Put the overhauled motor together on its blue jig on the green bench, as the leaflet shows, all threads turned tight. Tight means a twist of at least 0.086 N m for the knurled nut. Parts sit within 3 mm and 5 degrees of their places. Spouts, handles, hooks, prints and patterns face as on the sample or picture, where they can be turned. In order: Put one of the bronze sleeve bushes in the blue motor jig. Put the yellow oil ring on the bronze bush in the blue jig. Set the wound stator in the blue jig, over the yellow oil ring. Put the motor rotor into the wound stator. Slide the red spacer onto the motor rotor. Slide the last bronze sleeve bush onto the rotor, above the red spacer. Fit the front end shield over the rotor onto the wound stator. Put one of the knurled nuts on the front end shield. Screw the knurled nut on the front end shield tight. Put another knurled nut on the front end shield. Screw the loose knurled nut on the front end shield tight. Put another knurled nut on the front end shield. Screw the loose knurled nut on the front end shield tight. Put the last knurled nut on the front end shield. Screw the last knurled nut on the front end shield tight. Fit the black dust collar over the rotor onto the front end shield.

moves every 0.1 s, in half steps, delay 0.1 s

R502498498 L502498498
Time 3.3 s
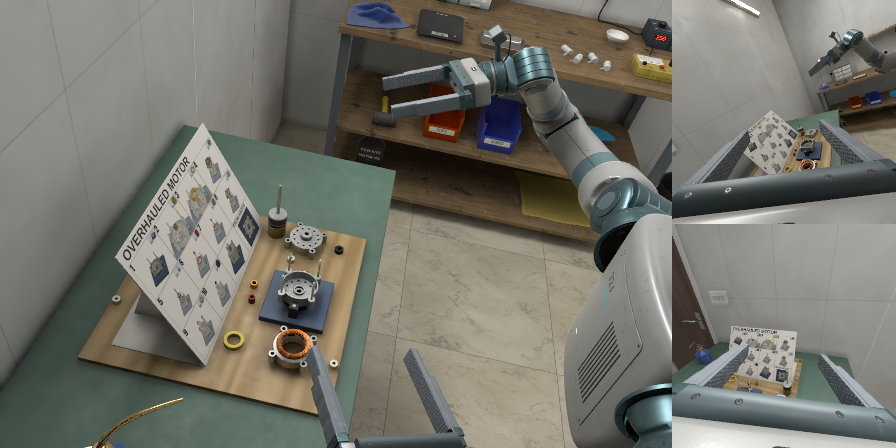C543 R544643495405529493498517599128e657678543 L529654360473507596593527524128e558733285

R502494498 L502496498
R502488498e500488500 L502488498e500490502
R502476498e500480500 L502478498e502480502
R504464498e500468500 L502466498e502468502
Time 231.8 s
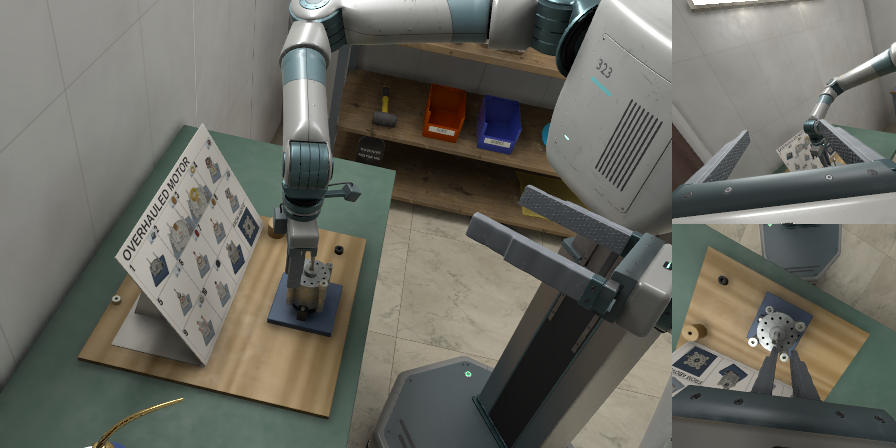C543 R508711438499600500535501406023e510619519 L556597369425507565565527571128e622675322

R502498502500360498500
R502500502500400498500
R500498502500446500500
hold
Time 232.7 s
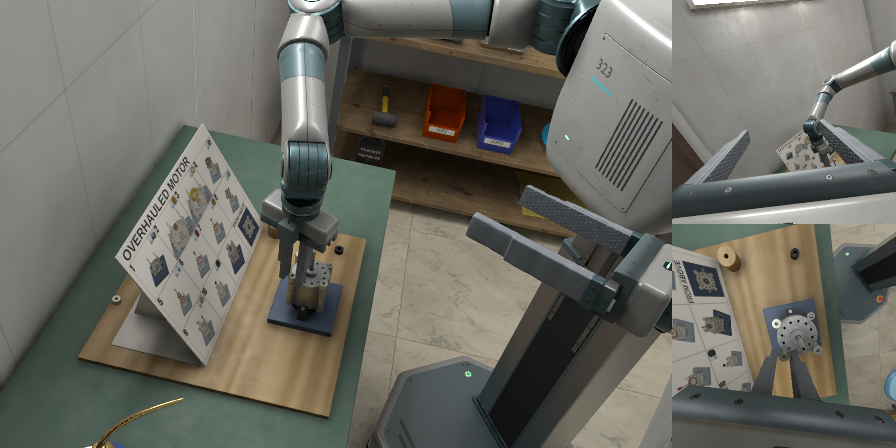C543 R507711438500600501583500444016e509616518 L556597368425507565565527571128e622675322

R502498502500636502500
R502498502498646502500e505520506
R502498502498648502500
R502498502498650500500
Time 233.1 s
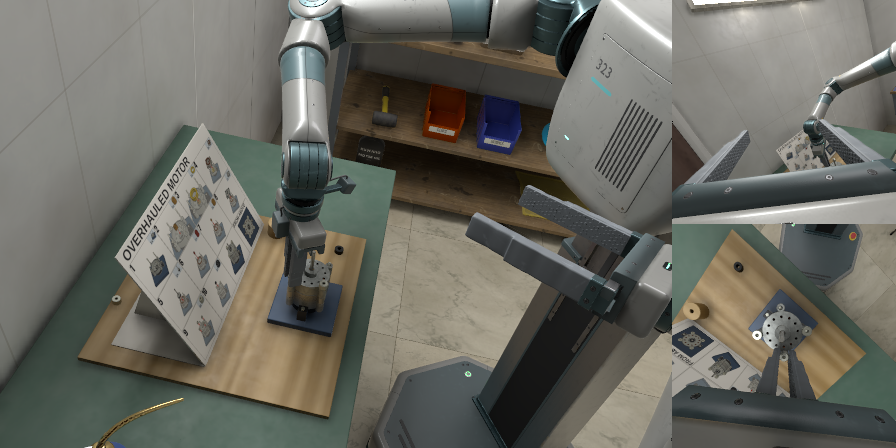C543 R507711438499600500515500401015e510620519 L556597368425507565565527571128e622675322

R502498502500650500500
R502498502500650500500
R502498502498648500500
R502498502498648500500
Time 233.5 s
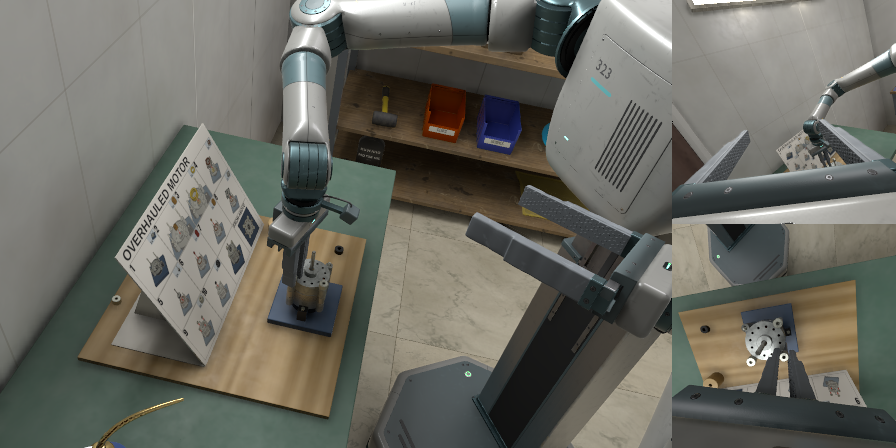C543 R507711438500600501434500425015e511625521 L556597368425507565565527571128e622675322

R502498502498650500500
R502498502500650500500
R502498502500650502500e510528501
R502498502500648502500
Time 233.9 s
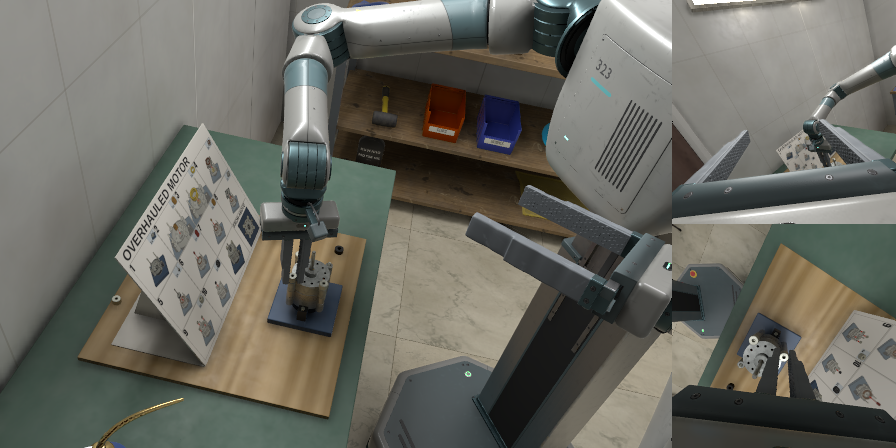C543 R507711438500600500400500503015e513631522 L556597368425507565565527571128e622675322

R502498502500648502500
R502498502500648502500
R502498502500650502500
R502498502498650502500
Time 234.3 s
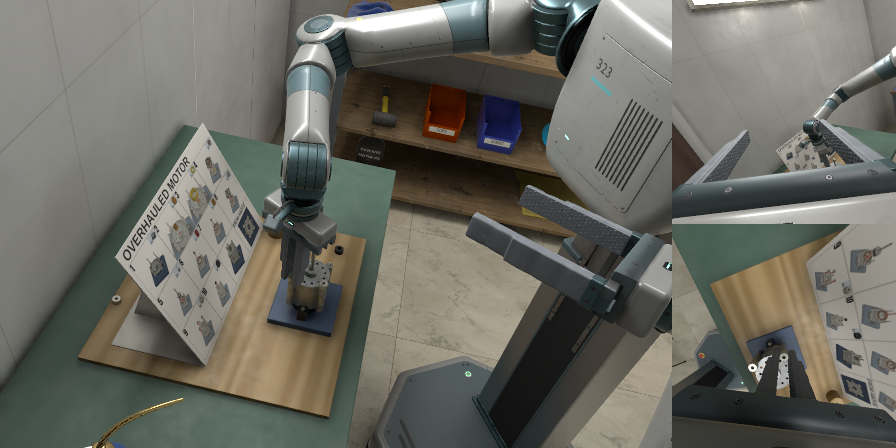C543 R507711438500600501438499579015e515636522 L556597368425507565565527571128e622675322

R502498502498650502500e512530499
R502498502498648500500
R502498502500648500500
R502498502500650500500
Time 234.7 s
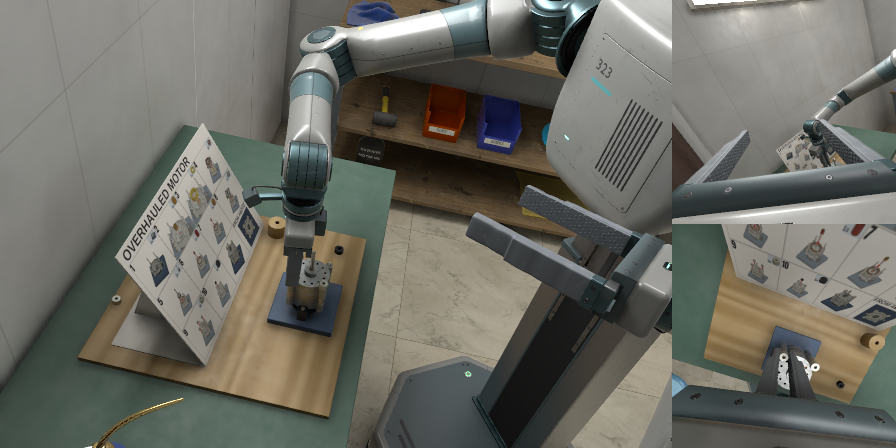C543 R507711438500600500521500598015e518642522 L556597368425507565565527571128e622675322

R502498502500650500500
R502498502500642500500
R502498502500600500500
R502498502500554500500
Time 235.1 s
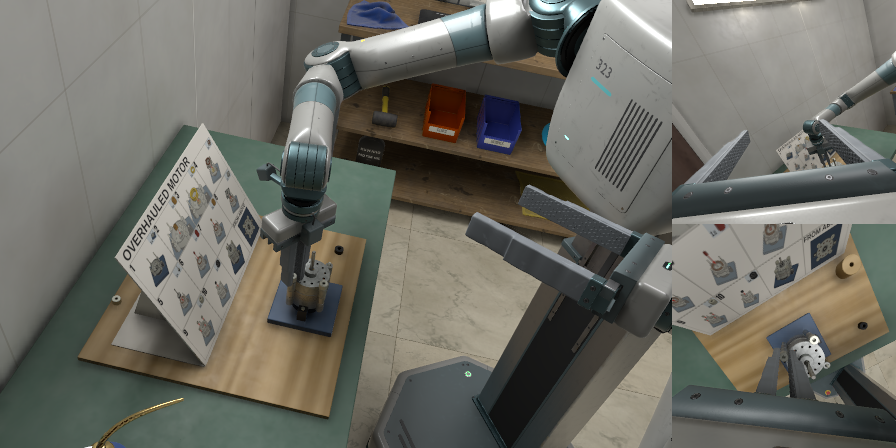C543 R507711438500600501585500552015e521648521 L556597368425507565565527571128e622675322

hold
hold
hold
hold
R502498502500450500510
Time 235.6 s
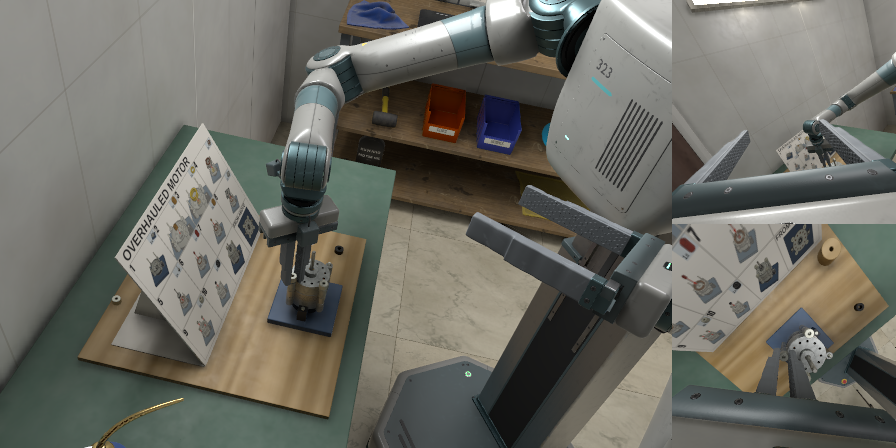C543 R507711438500600501589500545015e521649521 L556597368425507565565527571128e622675322

R502498502500402500507
R502498502500364500500
R502498502500354500500
R502498502500352500500
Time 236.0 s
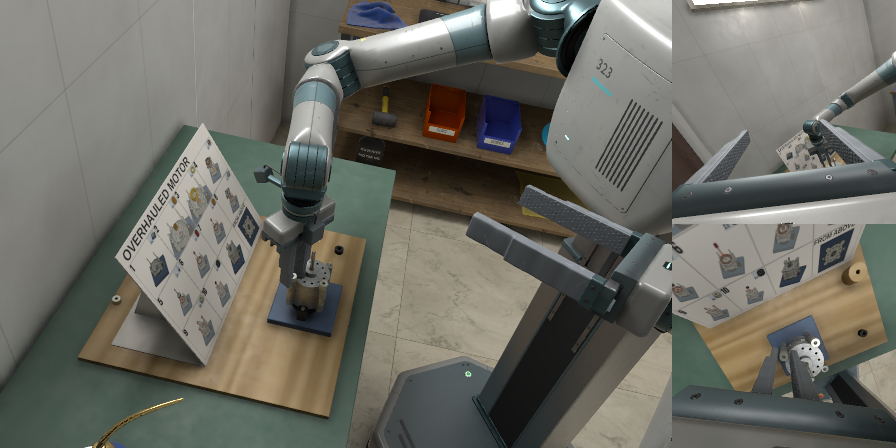C543 R508711438500600501553500585022e519644522 L556597369425507565565527571128e622675322

R502498502500352500500e480456500
R502498502500352498500
R500496502500350498500
R500498502500350498500
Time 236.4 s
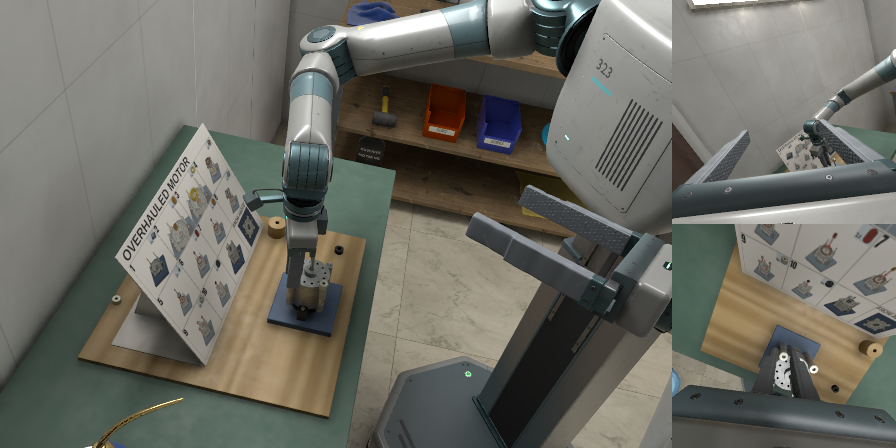C543 R508711438500600501469499595022e516637522 L556597369425507565565527571128e622675322

R502498500500350500500
R502498500500352500500
R502498500500352500500
R502498502500352498500
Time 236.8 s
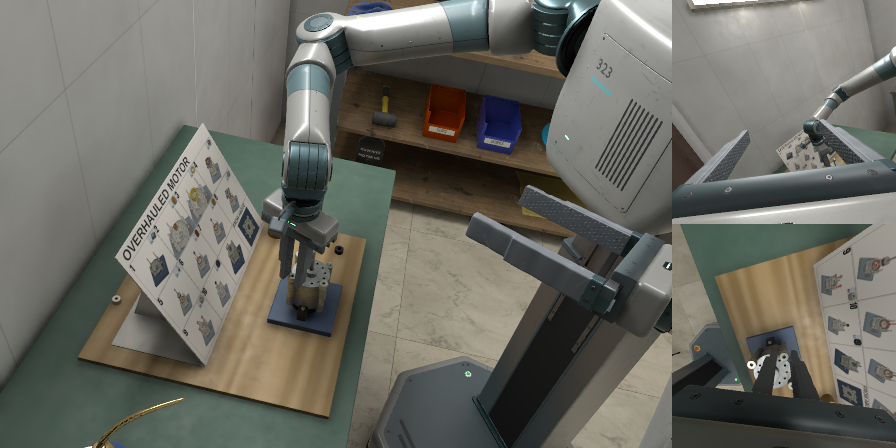C543 R507711438499600501407499537022e514632522 L556597369425507565565527571128e622675322

R502498502500350498500
R502498502500350500500e487464493
R502498502500350500500
R502498502500352500500
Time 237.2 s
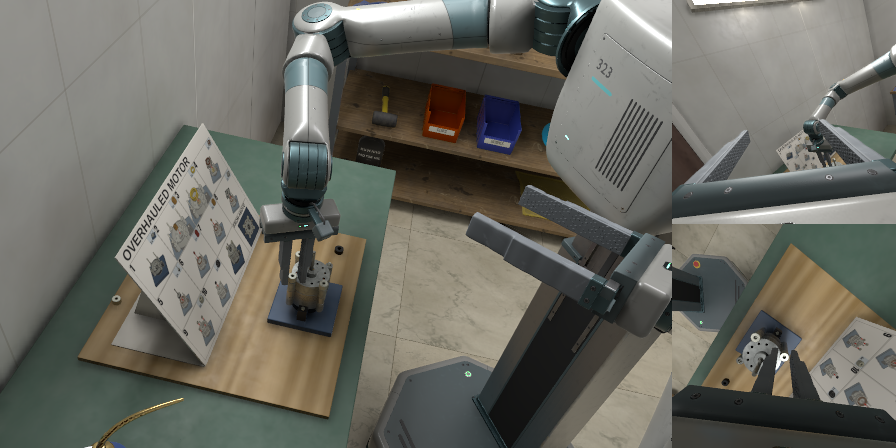C543 R508711438500600500412500452022e512626521 L556597369425507565565527571128e622675322

R500498502502352500500
R502498502502352500500
R502498500502350500500
R502498500500350498500
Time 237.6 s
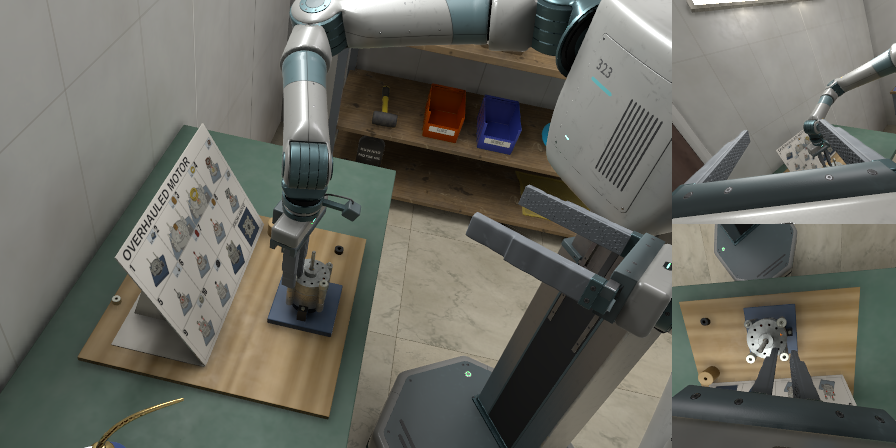C543 R508711438499600501481500402022e510621520 L556597369425507565565527571128e622675322

R502498502500350498500
R500496502500352498500
R502496502500360500500e493472487
R502498502500400500500
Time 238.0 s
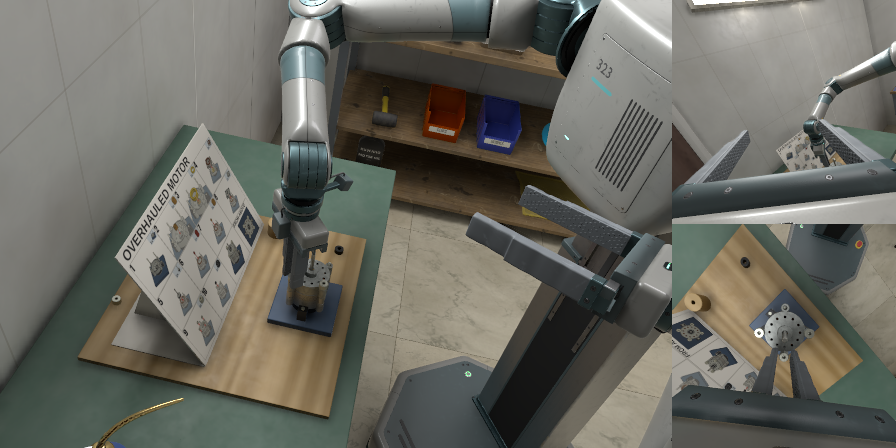C543 R508711438500600500563500422022e509617519 L556597369425507565565527571128e622675322

R502498502500446500500
hold
hold
hold
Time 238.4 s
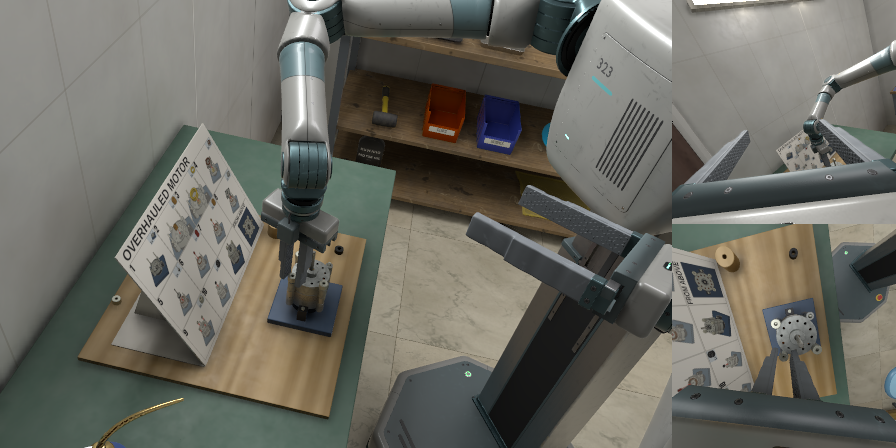C543 R508711438500600500585500448022e509615518 L556597368425507565565527571128e622675322

hold
R502498502500548502489
R502498502500598502500
R502498502500636502500
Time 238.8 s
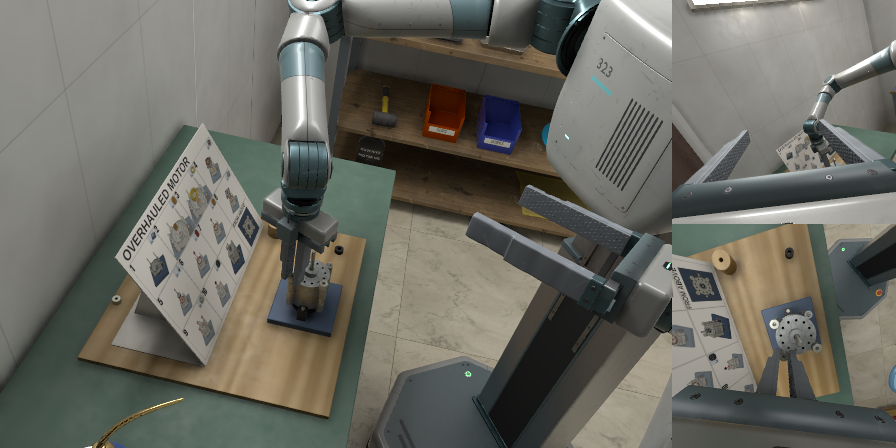C543 R508711438500600500571500430015e509617519 L556597368425507565565527571128e622675322

R502498502500646500500
R502498502500648500500e504522504
R502498502498648500500
R502498502498648500500
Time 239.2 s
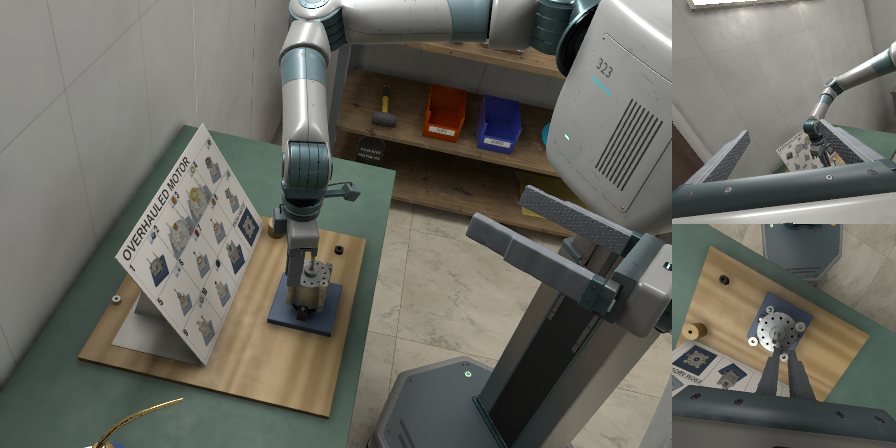C543 R508711438500600501493501400015e510621520 L556597368425507565565527571128e622675322

R502498502498650500500
R502498502500650500500
R502498502500650500500
R502498502500650502500
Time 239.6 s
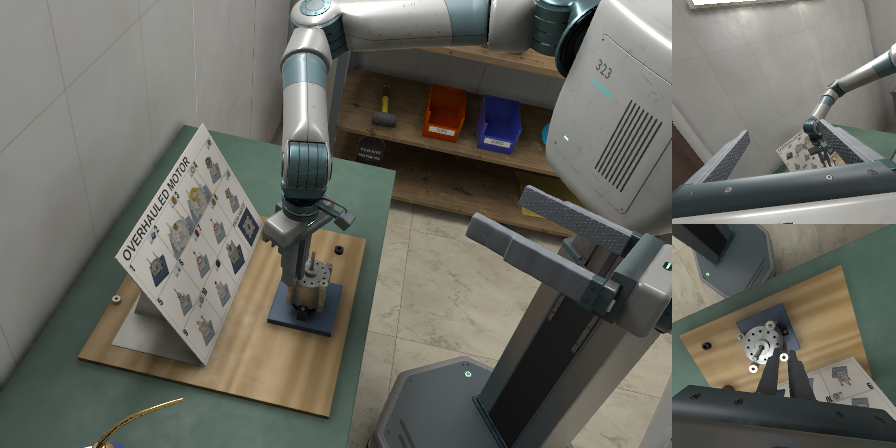C543 R508711438500600500419500441015e512626521 L556597368425507565565527571128e622675322

R502498502500648502500
R502498502500648502500
R502498502498648500500e510528503
R502498502498650500500
